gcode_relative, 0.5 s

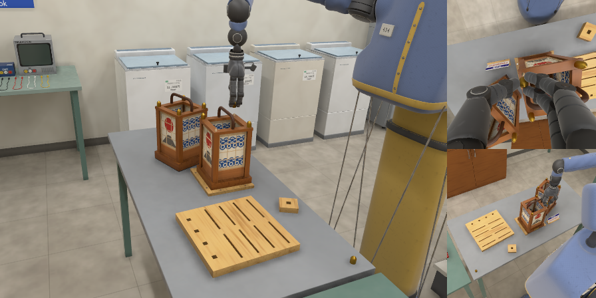R 583 -397 1119, 0 0 -100, 33 95 0, 6, tips 0 -14 175, 15 15 177, -15 14 178. Base. Camera 1362 958 1620, -43 -80 -42, -89 46 4

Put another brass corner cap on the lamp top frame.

G91 G1 X-0.7 Y-0.6 Z-12.0 A0.0 B0.0 C0.0 S0.0
